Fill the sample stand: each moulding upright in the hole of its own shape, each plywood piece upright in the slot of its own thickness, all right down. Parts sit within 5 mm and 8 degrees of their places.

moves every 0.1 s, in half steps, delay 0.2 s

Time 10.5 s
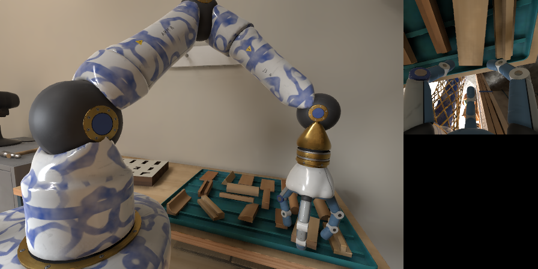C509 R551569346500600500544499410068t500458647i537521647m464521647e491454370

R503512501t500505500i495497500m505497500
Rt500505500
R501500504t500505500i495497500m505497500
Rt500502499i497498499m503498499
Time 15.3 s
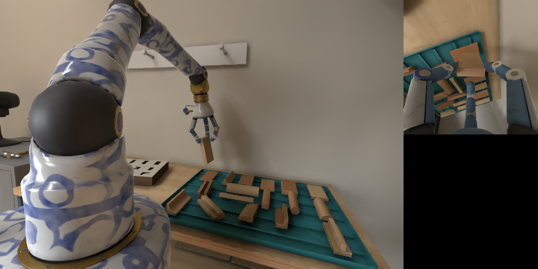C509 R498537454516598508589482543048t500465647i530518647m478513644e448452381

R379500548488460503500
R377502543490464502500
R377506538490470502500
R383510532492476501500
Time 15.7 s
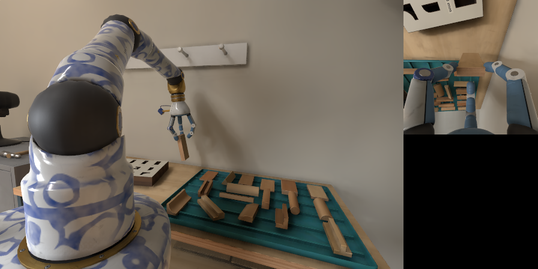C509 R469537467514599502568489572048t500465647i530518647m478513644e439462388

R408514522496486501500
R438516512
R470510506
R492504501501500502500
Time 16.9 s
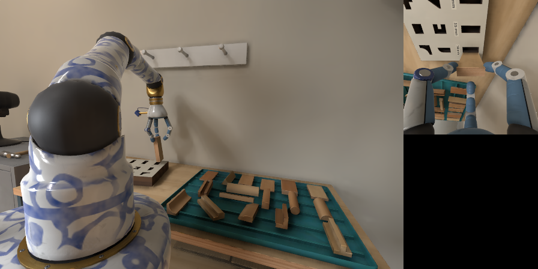C509 R449542472505600500560497580048t500465647i530518647m478513644e436468392

R506506500502500516500i495490498
R504504499500500511500
hold
hold
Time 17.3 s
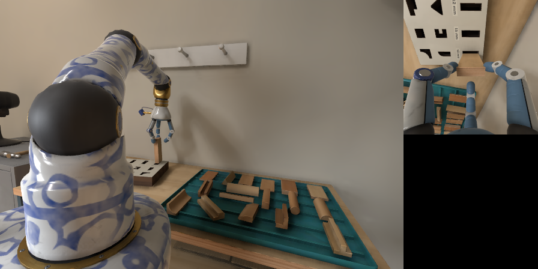C509 R449543472495600501560502580048t500465647i531518647m478513644e440467392

R500498500
Ri493492497
R500502500503502501500
R500504500503504501500
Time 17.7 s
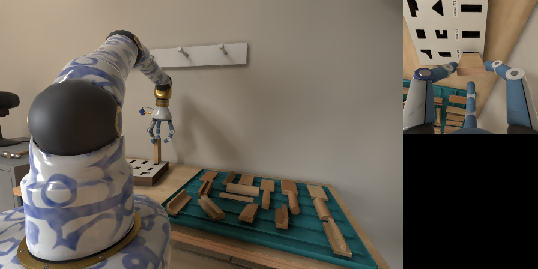C509 R449543472494600501560503580048t500465647i531517647m478513644e441467392

R500504500500504500500
R500506500
R500506500
R500506500
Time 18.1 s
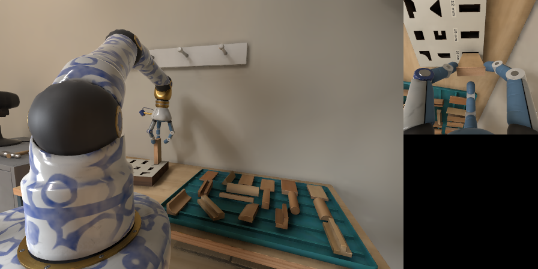C509 R449544472494600502562502579048t500465646i531518647m478513644e440467392

R500508500
R502510499
R502510499
R500510500
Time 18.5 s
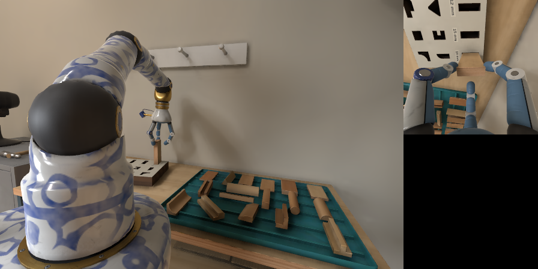C509 R449546472493600502562503579048t500465646i531518647m478513644e440467392

R500510500
R499510498
R499510498
R500510500
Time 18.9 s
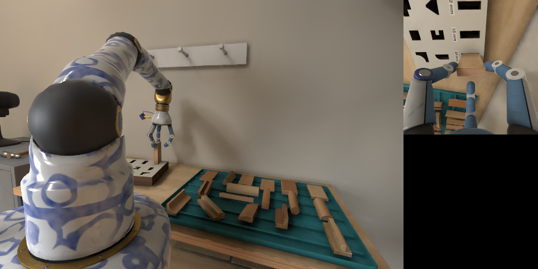C509 R449549472493600502562503579048t500465646i531518647m478513644e440468392

R500510500
R500510500
hold
R500498500
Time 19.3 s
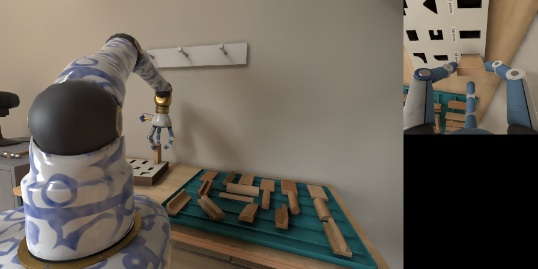C509 R449551472493600502562503579048t500465646i531518647m478513644e440469393

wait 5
Rt500506499i493493498
Rt500502499i497497499
Rt500499500i501500500
Rt500499500i501500500m499501500
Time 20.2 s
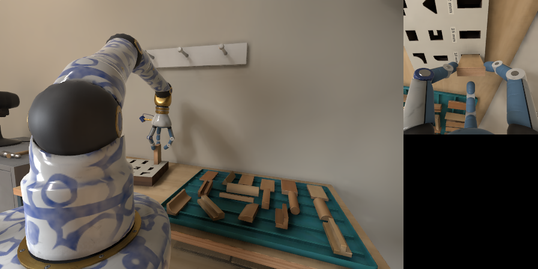C509 R449551472493600502562503579048t500465647i531518646m478513644e440469393

Rt500499500i502501500m498501500
Rt500498500i502501500m497502500
Rt500496500i504501500m496502500
Ri503501500
Rt500499500i501500500m493504501
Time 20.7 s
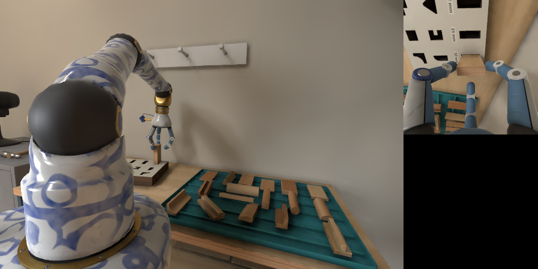C509 R449551472493600502562503579054t500462647i534520647m475514644e440469393

Rm493504502
Rm493504502
R499480498
R503454497500502500500t500502500i498499500m501499501
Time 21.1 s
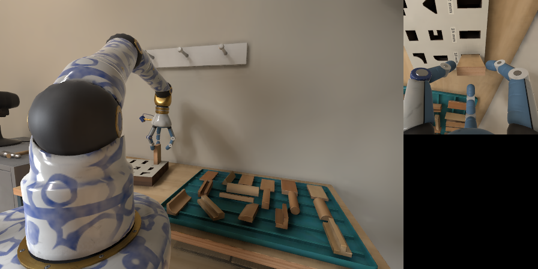C509 R449551472493600502562503579061t500460647i535520647m469518646e440469393

R524444473498510501500t500505500i496498500m504498500
R551454445494518502500i496498500
R573476424492524501500t500505500i496498500m504498500
R584500413489528500500t500501500i499499500m500499500
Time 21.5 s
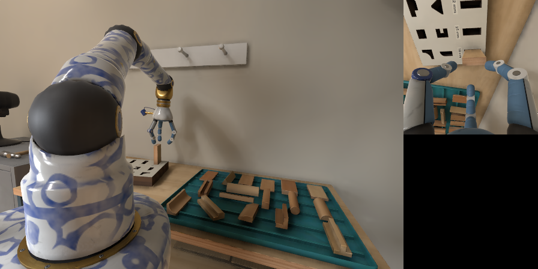C509 R454541467493600501567504574056t500464647i532518647m470518647e442461388

R586514408489530500500t500504499i495497499m505497499
R587516405487534501500t500501500i499500500m501499500
R587514405487536499500t500502500i498499500m502499500e519476477
R588516409486538497500t500504499i495497498m505497498e517482484
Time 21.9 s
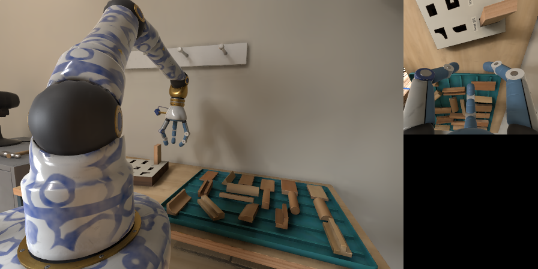C509 R470542450492600497580508560049t500467646i529517646m472516646e445452382

R588516409484540498500t500500501i499499500m499501500e522488489
R590516406484542498500t500499500
R588516407483544496500m497502501
R586516408484544493500
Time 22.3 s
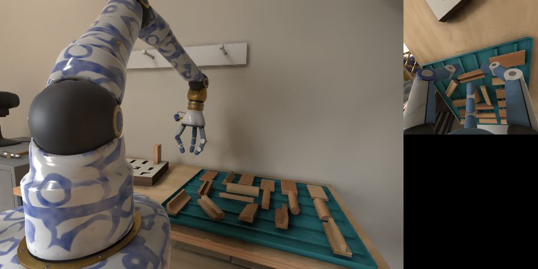C509 R491546427490599489595513530046t500469647i527515646m474515646e452447377

R588516407484544493500
R588516407483544494500
R588516409482544492500
R588516409483542490500e535522518
